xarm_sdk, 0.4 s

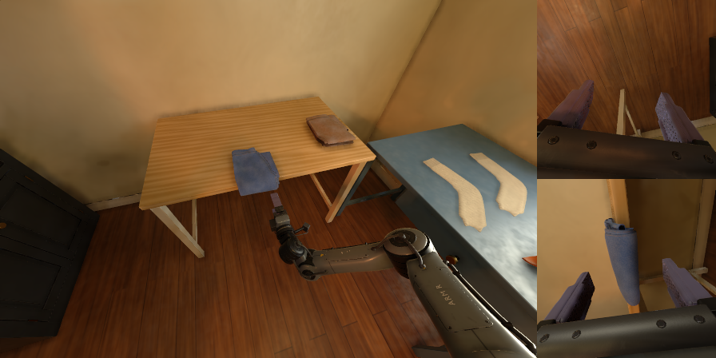R 625 -127 802, 99 3 -12, -12 -6 -99, 92. L 300 564 973, 0 0 -100, 43 90 0, 84. Base. Head -12 50. Camera 235 -16 1449, 63 -13 -77, -21 -98 0
right.set_servo_cartesian([625.2, -127.5, 801.5, -97.0, -3.2, -87.6])
right.set_gripper_position(833)
left.set_servo_cartesian([300.4, 564.3, 972.8, 179.9, 0.0, 154.6])
left.set_gripper_position(761)
base.move(0.0, 0.0, 0.0)
head.move(-12.0, 50.1)

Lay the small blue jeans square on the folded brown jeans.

right.set_servo_cartesian([660.2, -105.8, 793.4, -94.1, -0.2, -88.8])
left.set_servo_cartesian([300.6, 564.1, 972.8, 180.0, 0.0, 154.6])
base.move(0.2, 0.0, 0.0)
